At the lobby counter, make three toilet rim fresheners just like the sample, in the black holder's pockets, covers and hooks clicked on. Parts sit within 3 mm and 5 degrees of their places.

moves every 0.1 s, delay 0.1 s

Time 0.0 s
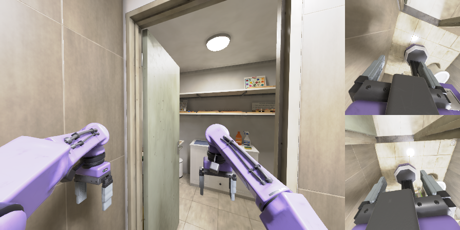C501 R541578356500600500597500474094e552560282 L436576343500600500597500474094e461525263 E515502

hold
R499501498e506484492 L503502500
R501506494e513463479 L509506500500501500500
R503510491e516454472 L514509500500502500500
R507517484e516453466 L523515500500504500500
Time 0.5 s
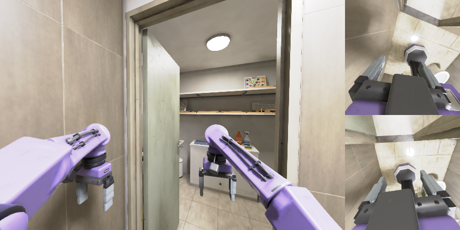C501 R541579356500600500597500474094e554556279 L437576343500600500597500474094e462525263 E515502

R509525477 L534521501500505500500
R510535468 L539526502500506500500
R512542462 L528518502
R510535467 L514509500
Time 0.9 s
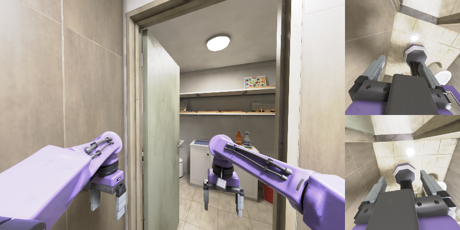C501 R543586349500600500597500474094e559540267 L447583344500600500595500469094e467526262 E515502

R505521479
hold
hold
hold
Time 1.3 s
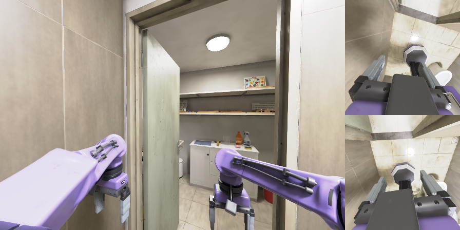C501 R546595341500600501597500474094e562533259 L450585344500600500595500467094e468527262 E515502

R502506495
R503512489
R506521480
R507528474
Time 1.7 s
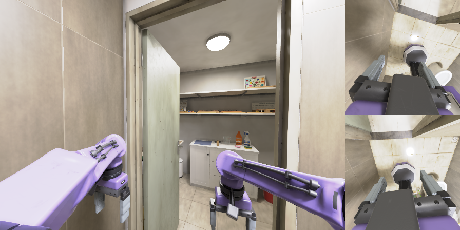C501 R546598339500600500597500474094e562532257 L450585344500600500595500467094e468527262 E515502

R510536467
R511541463
R511540464499500500500
R510536468
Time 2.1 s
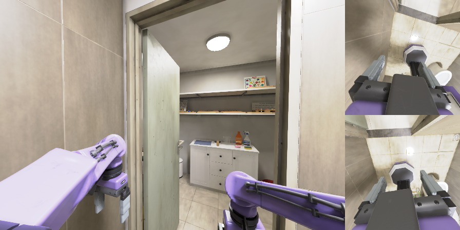C501 R550610328500600500597500474094e564528250 L450585344500600500595500467094e468527262 E515502

R507527476
R505520482
R503512489
R502507493
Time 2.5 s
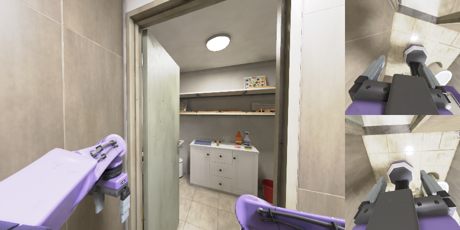C501 R552620319500600500597500474094e566527246 L450585344500600500595500467094e468527262 E515502

hold
hold
R500500500
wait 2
L500502500e496498500
L503512502499502501500e494498503
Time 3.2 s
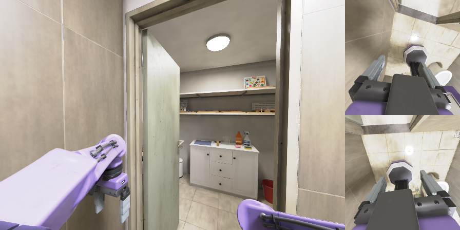C501 R553621318500600499597500474094e566526246 L450585344500600500595500467094e468527262 E515502

L508531504497504502500e490498509
L517553504495508504500e487499517
L527571503494513504500e482500523
L538581499495519504500e479501526
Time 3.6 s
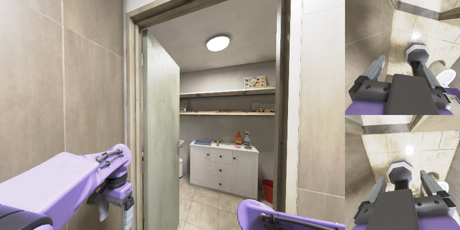C501 R553621318500600500597500474094e566526246 L452594345498600497593501464094e465526265 E515502

L548581494498524502500e476502528
L556574488501526499500e476503526
L559559485504526495500e477503523
L554543485505523493500e480503518
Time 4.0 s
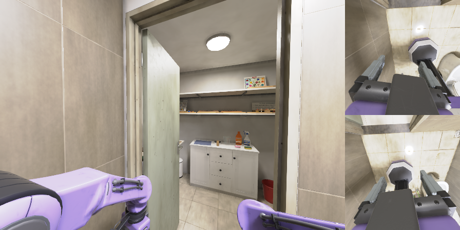C501 R553621318500600499597500474094e566526246 L470624343493600494579502439094e458527274 E515502

L541527488505517493500e485502512
L524514492503510495500e490502507
L511505496
hold
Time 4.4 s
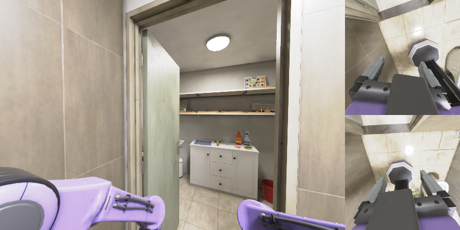C501 R552621318500600499597500474094e566526246 L483634339499600500566500425094e453528279 E515502

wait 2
L499499500
R500496500e502496500 L499495500e500495500
R500489500e502489500 L499489500e500488500
R500480499e502480500 L500480500e500480500
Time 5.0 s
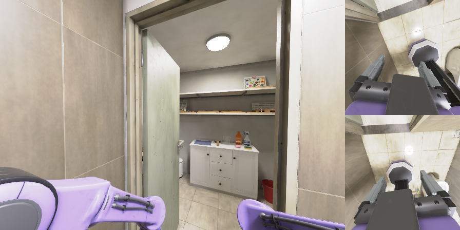C501 R553621318500600499597500474094e566526246 L483633339500600500565500424094e452528279 E515502

R500472499e501475499 L500473500e499475499
R500468499e501473497 L500467500e498472497
R500469500e500473498 L500469500e499473498
R500472500e500474499 L500472500e500473499
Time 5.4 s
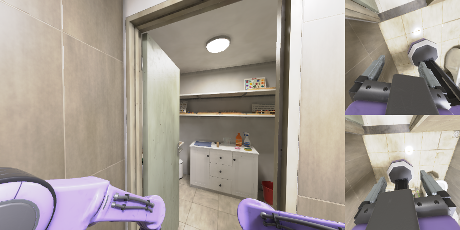C501 R552620318500600499597500474094e567526245 L483632339500600500565500424094e452528279 E515502

R500474500e500474500 L500475500e501474501
R500474500e500474500 L500474500e500474500
R500475500e500474500 L500474500e500474500
R500475500e500474500 L500474500e500474500
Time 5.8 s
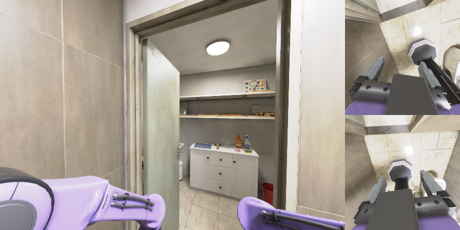C501 R553619318500600499597500474094e567526245 L483632339500600500565500424094e452528279 E515502

R500475500e500474500 L500475500e500474501
R500474500e500474500 L500475500e500474500
R500477500e500475501 L500478500e501475501
R500483500e500478503 L500483500e502478503
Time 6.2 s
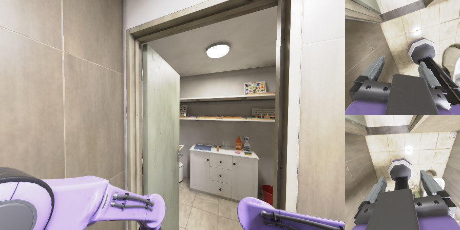C501 R553619318500600500597500474094e567526245 L483632339500600500565500424094e452528279 E515502

hold
hold
L500500500
hold
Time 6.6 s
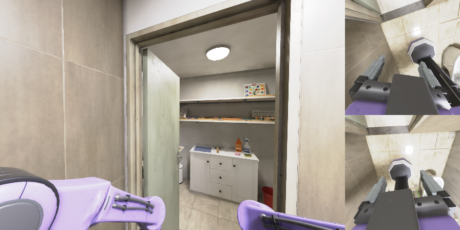C501 R553621318500600499597500474094e567527246 L483634339500600500566500424094e452528280 E515501

hold
hold
B500500504
B500500513
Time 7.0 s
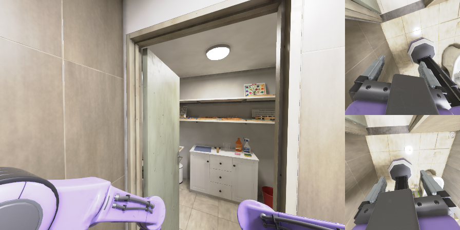C501 R553621318500600499597500474094e567527246 L483634339500600500565500424094e452528280 E515502

B500500527
B500500540
L498500500 B500500552
R498499500 B500500561
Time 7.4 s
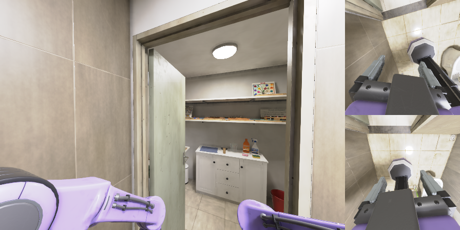C501 R552621318500600500597500474094e566527246 L483633339500600500566500424094e452528279 E515502

R498500500 L498500499 B500500569
B500500576
R499500500 B500500581
L499499500 B500500583
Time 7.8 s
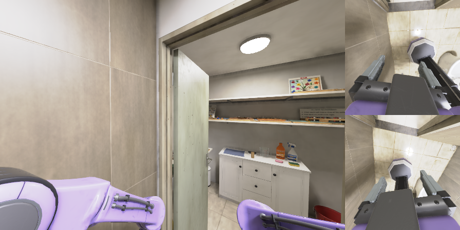C501 R552621318500600499597500474094e566527248 L483634339500600500566500424094e450528278 E515502

R499499500 B500500583
B500500581
B500500577
B500500571
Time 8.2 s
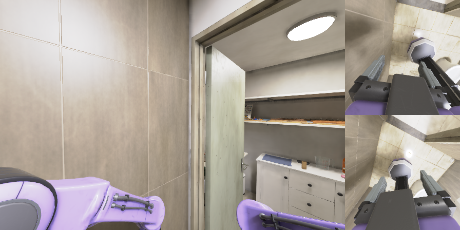C501 R552621318500600499597500474094e567527246 L483633339500600500566500424094e452528279 E515502

B500500564
B500500554
L501500500 B500500542
R502500499 B500500530
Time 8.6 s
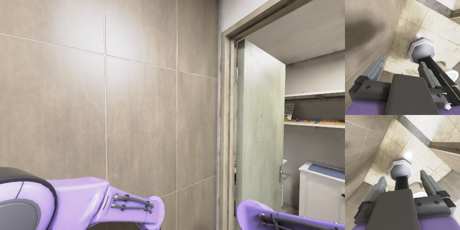C501 R552621318500600499597500474094e567527246 L483633339500600500565500424094e452528279 E515502

L502500500 B500500517
R503500499 L503500500 B502500504
B508500490
L502500500 B518500477
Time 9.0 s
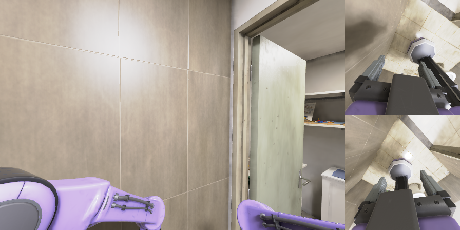C501 R553621318500600499597500474094e567527246 L483633339500600500565500424094e453528280 E515502

B530499463
B540498451
R503502504 L503502504 B549497441
B556497434
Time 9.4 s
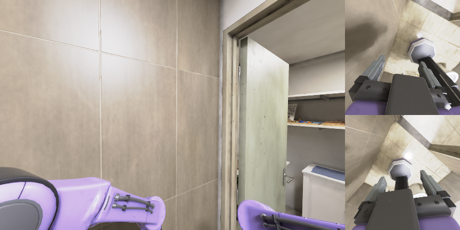C501 R553621319500600500597500474094e568527247 L484633339500600500565500424094e453528280 E515502

B562496427
L502499500500501500500 B566495421
B569495418
R502501500 B569495419
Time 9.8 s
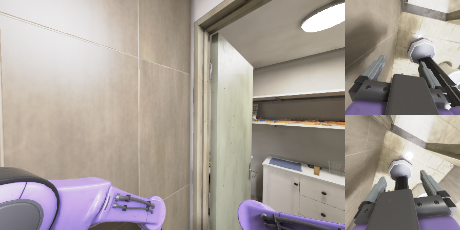C501 R553621318500600500597500474094e568526246 L484633339500600500565500424094e453528280 E515502

B568495420
B565495422
B560496429
B553496437
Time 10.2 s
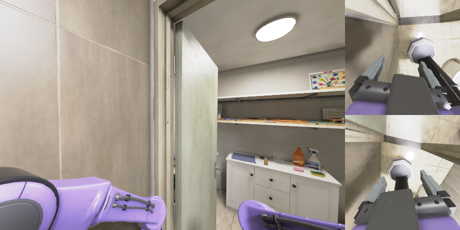C501 R553621318500600499597500474094e567526245 L484634339500600500565500424094e453528279 E515502

B546497446
B537498457
L498499498 B527499471
R498498498 B515499483
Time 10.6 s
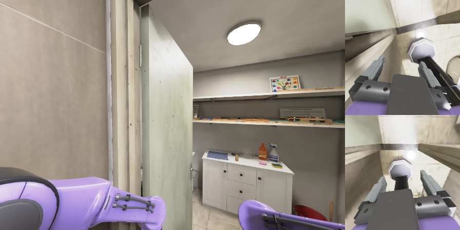C501 R553621318500600499597500474094e567526245 L483634339500600500565500424094e452528279 E515502

L497499497 B508499493
R497498497 L497499496501499500500 B510499495
R498499498 B521499492
B535499488
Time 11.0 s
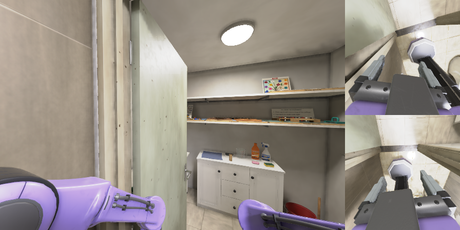C501 R553621318500600500597500474094e567527246 L483633339500600500565500424094e453528280 E515502

B547499486
B557499484
B564498481
B568498480
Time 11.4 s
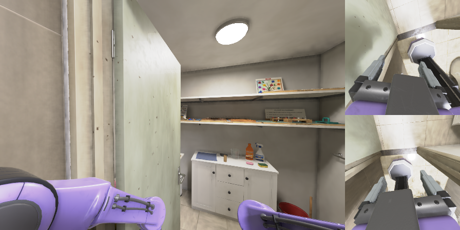C501 R553621318500600500597500474094e567526246 L483634339500600500565500424094e452528279 E515502

L501499499 B568498479
B566499481
L500500500 B561499482
B553499485
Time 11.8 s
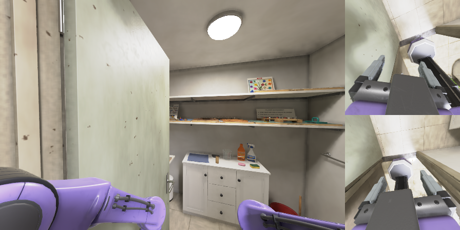C501 R553621318500600499597500474094e567526246 L483634339500600500565500424094e453528279 E515502

L499499499 B543499487
B531500492
B517500497
hold
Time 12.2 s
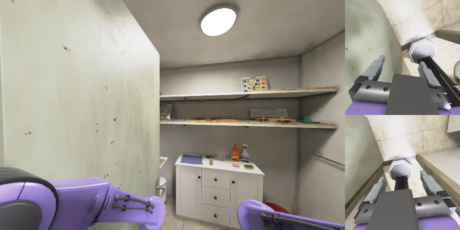C501 R553621318500600499597500474094e567527247 L483634339500600500565500424094e453528280 E515502

hold
hold
hold
hold
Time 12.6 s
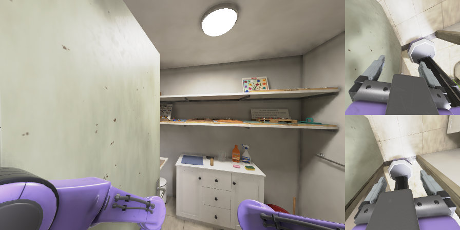C501 R553621319500600500597500474094e568527247 L483633340500600501565500424094e453528281 E515502

hold
hold
hold
hold
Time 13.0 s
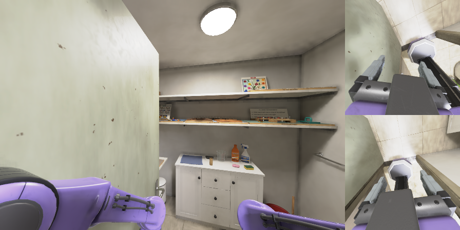C501 R553621318500600499597500474094e567527246 L483633339500600500565500424094e453528280 E515502

hold
hold
hold
B502500500
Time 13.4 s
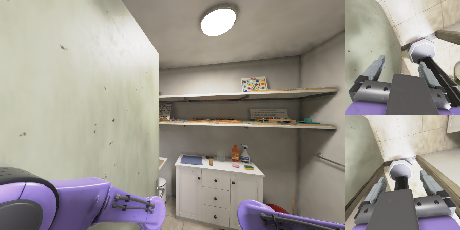C501 R553621319500600500597500474094e567527247 L483633340500600500565500424094e453528280 E515502

B506500500
B512500500
B517500501
B522500501
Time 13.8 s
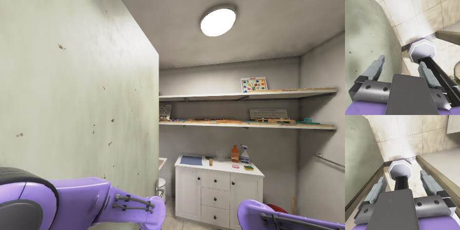C501 R553621319500600500597500474094e568527248 L483633340500600501565501424094e453528282 E515502

B526500501
B531500501
B535500502
B539500502
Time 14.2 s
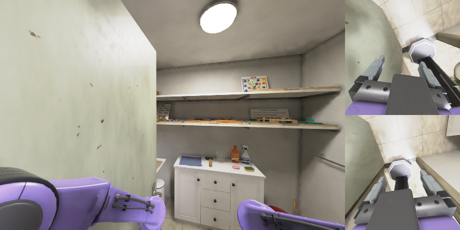C501 R553621319500600500597500474094e567527247 L483633340500600501565500424094e453528280 E515502

B544500501
B548500500
B552500500
B556500500
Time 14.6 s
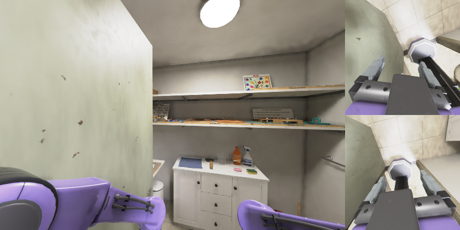C501 R553621318500600500597500474094e567527246 L483633339500600500565500424094e453528280 E515502

B560500499
B563500499
B565500499
B568500499
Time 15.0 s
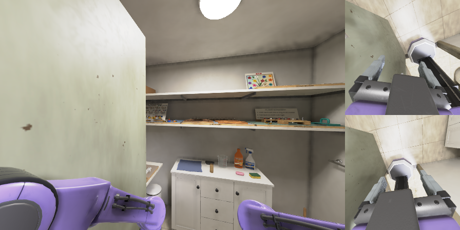C501 R553621318500600500597500474094e567527246 L483633339500600500565500424094e453528279 E515502

B571500499
B573500499
B575500499
B577500499
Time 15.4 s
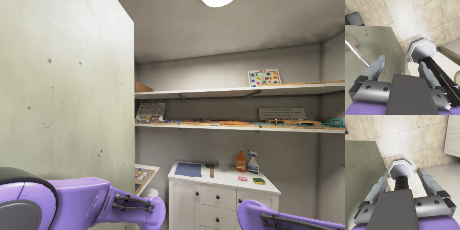C501 R553621318500600500597500474094e568527250 L483633339500600500565500424094e454528283 E515502

B579500499
B580500499
B580500499
B581500499
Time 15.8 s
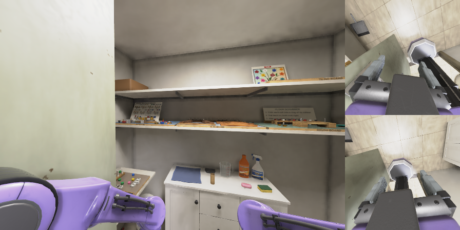C501 R553621318500600500597500474094e567527246 L483633339500600500565500424094e453528280 E515502

B581500499
B582500499
B581500499
B580500499
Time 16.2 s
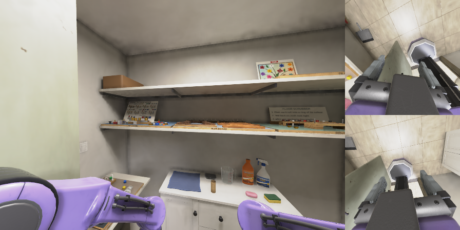C501 R553621318500600499597500474094e567526245 L483634339500600500565500424094e452528279 E515502

B579500499
B578500499
B576500499
B574500499
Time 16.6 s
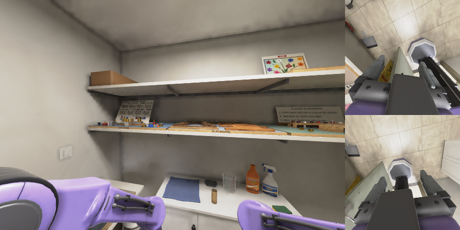C501 R553621318500600499597500474094e567527246 L483633339500600500565500424094e453528279 E515502

B572500499
B570500499
B568500499
B565500500
